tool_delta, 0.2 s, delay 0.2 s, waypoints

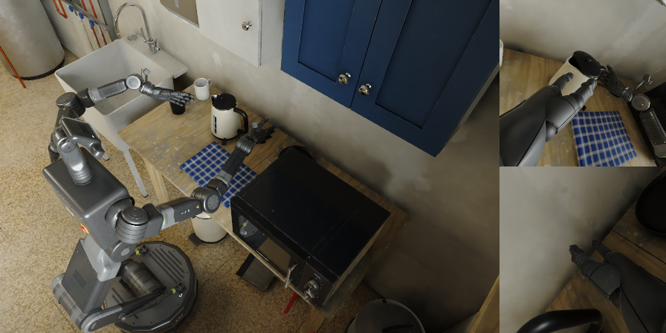R 17 1291 1243, -29 22 93, 89 42 18, 49, tips 68 88 86, 34 146 93, 6 156 99, -23 148 93, -50 124 81. L -336 1168 1223, 54 41 -74, -71 -26 -66, 49, tips 69 -88 87, 34 -146 93, 6 -157 98, -23 -148 93, -49 -124 82. Camera 2261, 0 80 61, 100 0 0

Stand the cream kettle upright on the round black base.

R523515473492503502499t501500501i500500500m500501498r500499501l501500500 L501500500500500500499t499500500i500501501m500500500r500500500l500500500
